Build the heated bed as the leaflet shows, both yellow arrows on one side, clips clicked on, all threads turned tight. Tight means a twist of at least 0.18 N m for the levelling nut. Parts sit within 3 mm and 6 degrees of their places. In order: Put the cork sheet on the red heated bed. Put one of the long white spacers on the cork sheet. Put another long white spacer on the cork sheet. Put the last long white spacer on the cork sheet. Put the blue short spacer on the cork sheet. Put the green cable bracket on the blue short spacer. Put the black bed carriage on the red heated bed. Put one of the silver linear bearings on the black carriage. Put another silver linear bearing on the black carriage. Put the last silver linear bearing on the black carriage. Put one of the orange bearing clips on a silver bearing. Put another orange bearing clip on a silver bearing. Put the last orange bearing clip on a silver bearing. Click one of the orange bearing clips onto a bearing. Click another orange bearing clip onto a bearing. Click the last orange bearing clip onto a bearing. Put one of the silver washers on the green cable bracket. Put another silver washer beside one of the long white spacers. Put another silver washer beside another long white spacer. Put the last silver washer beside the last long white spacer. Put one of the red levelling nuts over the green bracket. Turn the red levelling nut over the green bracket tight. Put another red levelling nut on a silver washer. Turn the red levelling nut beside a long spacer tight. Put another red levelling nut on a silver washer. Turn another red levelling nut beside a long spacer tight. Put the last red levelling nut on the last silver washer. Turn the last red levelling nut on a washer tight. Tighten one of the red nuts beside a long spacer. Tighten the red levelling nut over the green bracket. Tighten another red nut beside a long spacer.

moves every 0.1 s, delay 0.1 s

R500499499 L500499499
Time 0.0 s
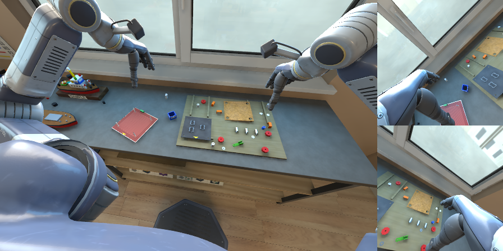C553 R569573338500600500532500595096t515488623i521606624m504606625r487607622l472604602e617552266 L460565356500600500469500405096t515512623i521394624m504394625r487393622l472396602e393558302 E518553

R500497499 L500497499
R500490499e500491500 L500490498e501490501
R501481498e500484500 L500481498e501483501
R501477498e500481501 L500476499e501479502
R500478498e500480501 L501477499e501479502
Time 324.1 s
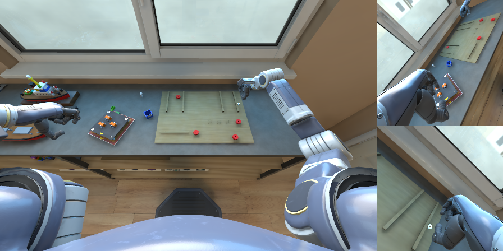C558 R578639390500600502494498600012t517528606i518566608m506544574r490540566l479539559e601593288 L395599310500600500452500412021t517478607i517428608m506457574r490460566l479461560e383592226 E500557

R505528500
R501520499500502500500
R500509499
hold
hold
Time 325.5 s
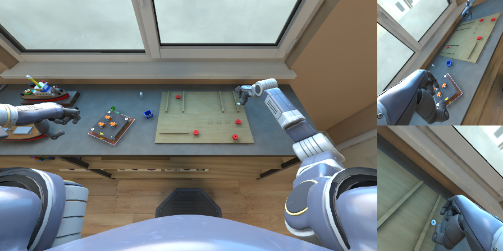C558 R579648390500600502499498600012t517528606i518566608m506544574r490540566l479539559e599597287 L395599310500600500452500412021t517478607i517428608m506457574r490460566l479461560e384592226 E500557

R500520498
R501515499
R501508499
hold
hold
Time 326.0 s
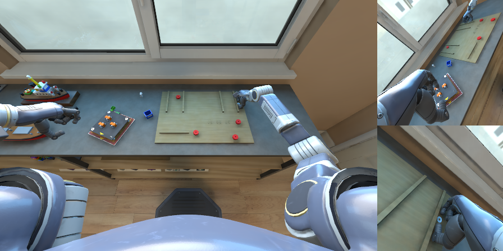C558 R579656390500600503500497600012t517528606i518566608m506544574r490540566l479539559e597600286 L395599310500600500452500412021t517478607i517428608m506457574r490460566l479461560e384592226 E500557

Rt500504500i500496500
Rt500505500i500495500
Ri500495500
Ri501495500
Ri501495500
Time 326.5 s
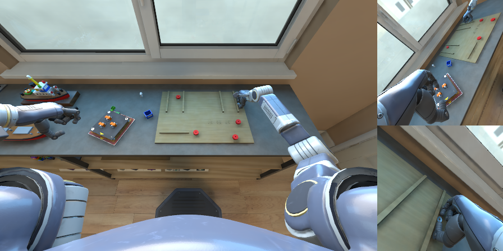C558 R579656390500600503500497600005t517532606i518561608m506543574r490540566l479539559e597600286 L395599310500600500452500412021t517478607i517428608m506457574r490460566l479461560e384592226 E500557

Rt500501500i501495500
Rt500502500i500495500
Rt500503500i500495500
Rt500500499i500499499
Rt501503498i501497498m500500498r500500498l500501498
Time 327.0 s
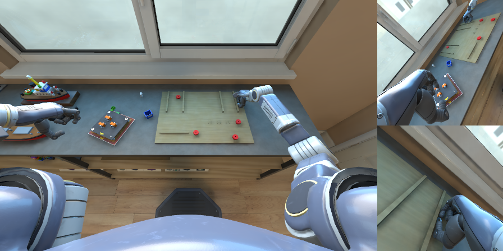C558 R579656390500600503500497600002t517533607i518557609m506544574r490540566l479539559e597600287 L395599310501600500452500412021t517478607i517428608m506457574r490460566l479461560e384592226 E500557

Ri501497497m500500497r500500497l501500497
Rt500504498i500496498l501500497
Rm500500497r500500497l501500497
Ri501495498m501500497r500500497
Rm500500497l500500498
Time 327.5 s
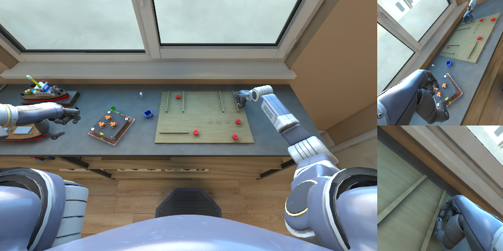C558 R579656390500600503500497600002t518533606i518558608m506544569r490540561l479539555e597600286 L395599310500600500452500412021t517478607i517428608m506457574r490460566l479461560e384592226 E500557

Rm500500497r500500497l500501498
R500496499
R500492499m500500497r500501498
R501490500
R501489499m500501498l500501499
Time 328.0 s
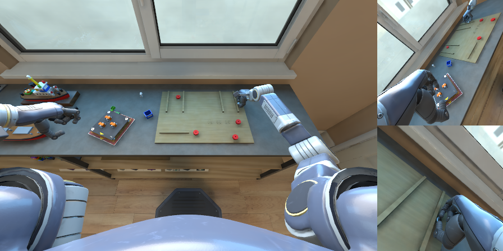C558 R579655390500600503500497600002t518533606i519558608m506544565r490541559l479540553e597600286 L395599310500600500452500412021t517478607i517428608m506457574r490460566l479461560e384592226 E500557

R500484499r499501499e505492503
R500477499
R500468499
R500461499
R500464499
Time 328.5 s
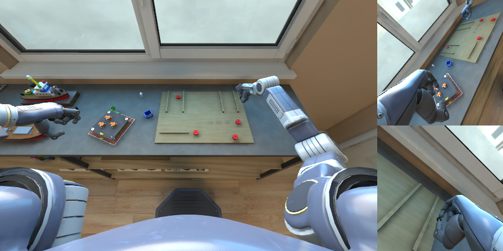C558 R579640390500600503500497600002t518533606i519558608m506545564r490541558l478541552e601595287 L395599310500600500452500412021t517478607i517428608m506457574r490460566l479461560e384592226 E500557

R500471499
R500484499
hold
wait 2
R501499499
B500503500
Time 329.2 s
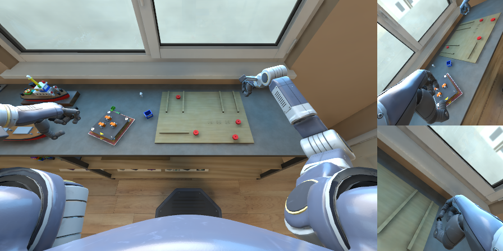C558 R579632390500600503500497600002t518533606i519558608m506545564r490541558l478541552e602592288 L395599310500600500452500412021t517478607i517428608m506457574r490460566l479461560e384592226 E500557

B500514500
B500528500
B499541500
B499551500
R496498499500500499500 B499557499
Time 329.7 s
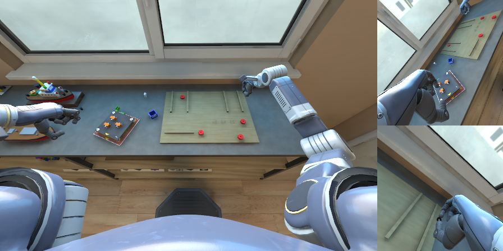C558 R578633390499600503500497600002t518533606i519558608m506545564r490541558l478541552e600592288 L394599310500600500452500412021t517478607i517428608m506457574r490460566l479461560e382592225 E500557

B499557499
B499553500
B500545500
B500534500
B500521500
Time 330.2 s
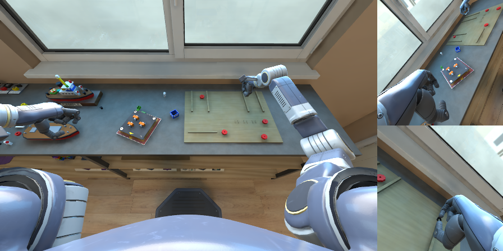C558 R579632390501600502500498600002t518533606i519558608m506545564r490541558l478541552e602592288 L395600310501600500452500412021t517478607i517428608m506457574r490460566l479461560e383592226 E500557

hold
hold
hold
hold
hold
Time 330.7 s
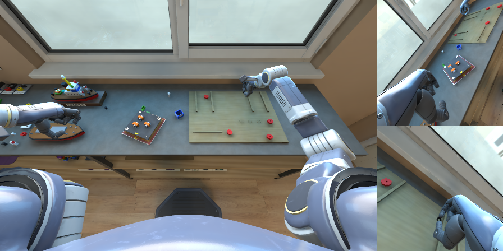C558 R579633390500600502500498600002t518533606i519558608m506545564r490541558l478541552e601592288 L395599310500600500452500412021t517478607i517428608m506457574r490460566l479461560e383592226 E500557

hold
hold
hold
hold
R490499494500496500500
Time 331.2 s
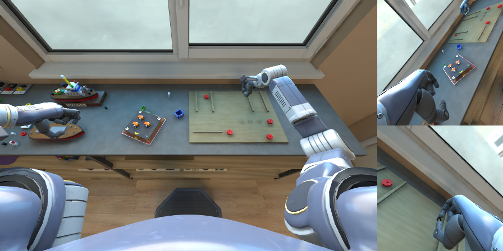C558 R579632390500600502500498600002t518533606i519558608m506545564r490541558l478541552e602592288 L395599310501600500452500412021t517478607i517428608m506457574r490460566l479461560e384592226 E500557

R477499489500492500500
R466500483500490500500
R458500479500490500500
R454499478500490500500e497506498
R453499477500490500500e496504500
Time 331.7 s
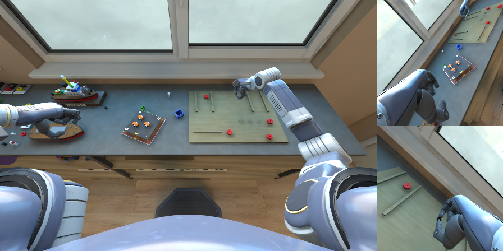C558 R565632384500600503487497599002t518533606i519558608m506545564r490541558l478541552e601595286 L395599310500600500452500412021t517478607i517428608m506457574r490460566l479461560e384592226 E500557

R454500477500490500500e494505502
R454500477499490501500e492506504
R454499478499490501500e491505506
R454499478500490500500e490503507
R454500477500490500500e488503509
